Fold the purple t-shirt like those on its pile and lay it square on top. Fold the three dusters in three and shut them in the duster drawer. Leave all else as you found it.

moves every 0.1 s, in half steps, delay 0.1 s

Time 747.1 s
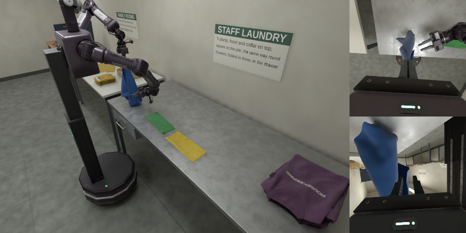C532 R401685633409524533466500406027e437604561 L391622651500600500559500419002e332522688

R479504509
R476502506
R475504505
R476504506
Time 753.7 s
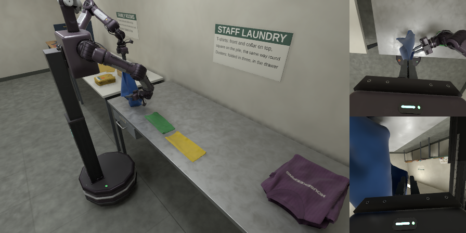C532 R386689636408521533466500406012e434610560 L391622651500600500559500419002e332522688

hold
R498500499500500500497
hold
hold
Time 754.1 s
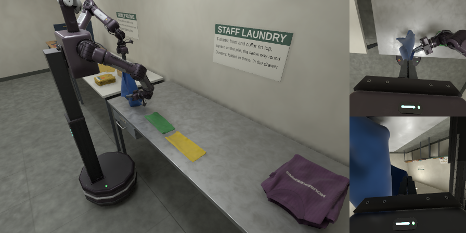C532 R386689636408521533466500406002e434610560 L391622651500600500559500419002e332522688

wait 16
R508488488497504495500 L490500505497490503500
R518478479495510488500 L484500510493480505500
R524474476495512485500 L481498510492478506500
R522474474495510488500 L479498509493478508500
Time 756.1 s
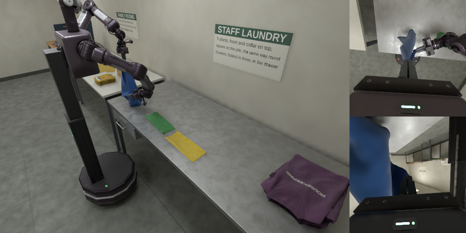C532 R388687634410526536463500407002e436607554 L390622652499600498565499424002e330523690

R525474474495508488500 L480500511493476508500
R525476477493510486500 L480500511493476508500
R524476476493510486500 L481498513492478506500
R524476476495510488500 L482498511493478505500
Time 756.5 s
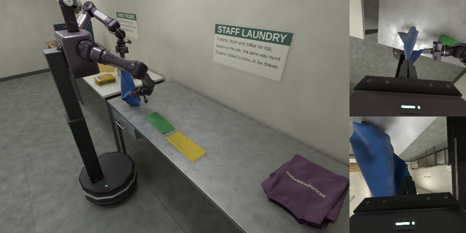C532 R395681628417538542455500411002e439598539 L386622655493599491579500438002e326526695

R517474480494510489500 L482502508493476505500
R513474485492510488500 L483506507495476503500e485510514
R512474486492508488500 L486506507494478500500
R512474486494508489500 L489504506494478500500
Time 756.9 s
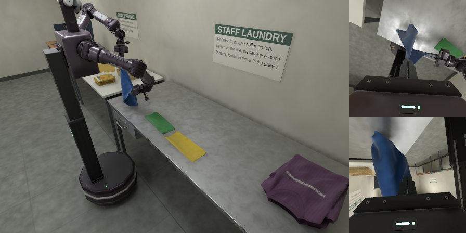C532 R399676624424546545449499414002e439594532 L383623657492599486587500451002e323528698

R512474486492510491500 L486506507493478502500
R512474486492510491500 L486506507493478502500
R512474486494510489500e498472475 L488506505493476502500
R512474486494508489500e497474476 L489506506493476502500
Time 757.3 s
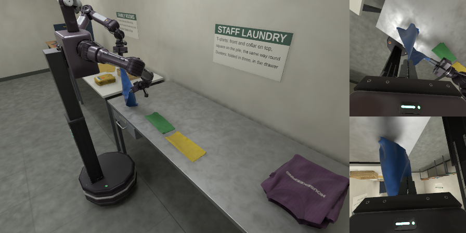C532 R402671621431555547443499418002e438589524 L381624658494598480594499466002e318532702

R512474486492508491500e494480476 L489504506494478500500
R512474486492510491500 L486504507496478502500
R512474486492510488500 L486506507495478503500
R512474486492510488500 L489506506493478502500
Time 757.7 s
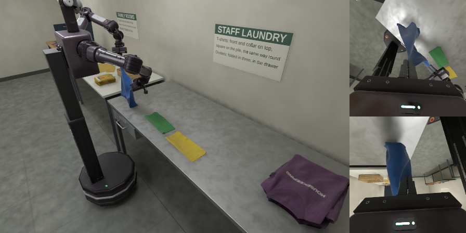C532 R405665618440563549436499423002e435582516 L379625660497596474599499486002e312537706

R512474486492510491500 L489506506494476500500
R512474486492508491500 L489506506494476500500
R508470491492508491500 L488506505493478499500
R502466494492506491500 L489506504493478499500
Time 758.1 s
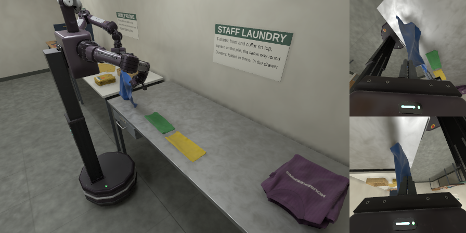C532 R408660615448570549431500427002e433580512 L377627661501595470600500501002e308540708

R501466496491506492500 L490506502494478498500e474514506
R500466497492506493500 L492506501494478498500
R500464497492506493500 L492506501494476498500
R500466494491506492500 L490508502494476498500
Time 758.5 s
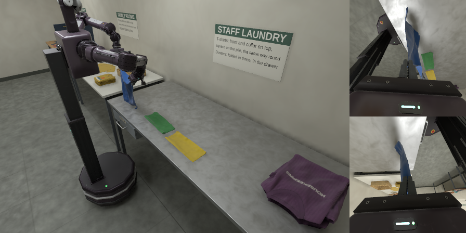C532 R409652614455576547428499431002e432577510 L376628662507594465598499518002e301544710

R500466494491506492500 L490508502494478498500
R501464496492506493500 L490506502494478498500
R503464497492506493500 L493506502494478498500
R500466494491506492500 L493508502494478498500
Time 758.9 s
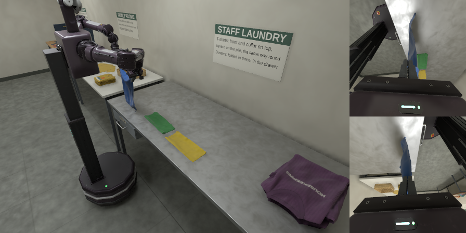C532 R409645613461581544424499435002e432574509 L374630663515592463594499535002e293549712

R501466496491506492500 L490508502494478498500
R501464496491506492500 L490506502494476498500
R500464494492506493500 L492506503494476498500
R500468494494506492500 L492506503494480498500e472530499
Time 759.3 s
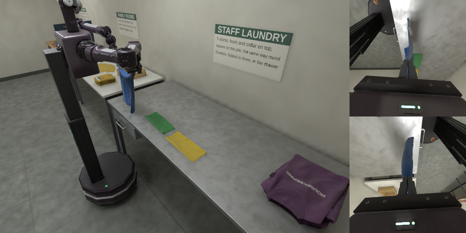C532 R410637612468586540421499438002e433572510 L373632664523590462586500551002e286555712

R500480497 L494502500497488497500
hold
hold
hold
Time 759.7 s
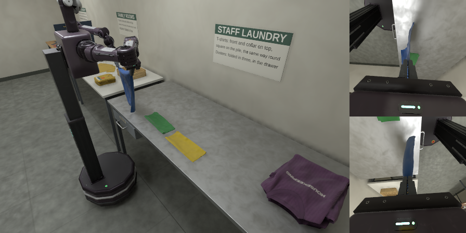C532 R410633612472588538419500441002e433570511 L372633664528588462581500559002e281559712

L498500499
hold
hold
hold
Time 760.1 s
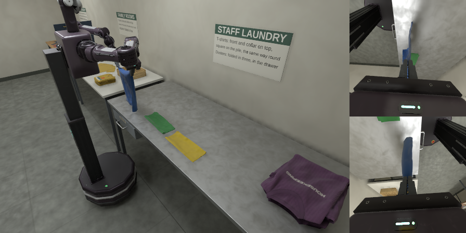C532 R410633612472588538420500441002e433570511 L372633664528588462581500559002e281559712

hold
hold
R498498499500502500500
hold
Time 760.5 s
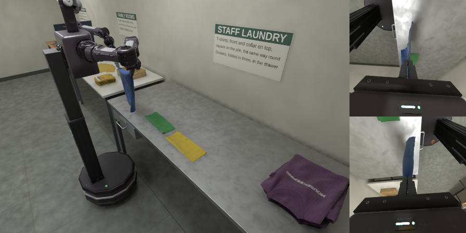C532 R410633612472588538420500441002e433570511 L372633664528588462581500559002e281559712

L500498497
hold
hold
hold
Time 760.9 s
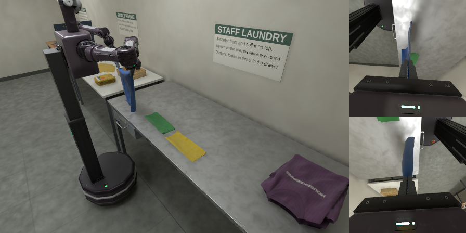C532 R410633612472588538419500441002e433570511 L372633664528588462581500559002e282559712

hold
hold
hold
hold
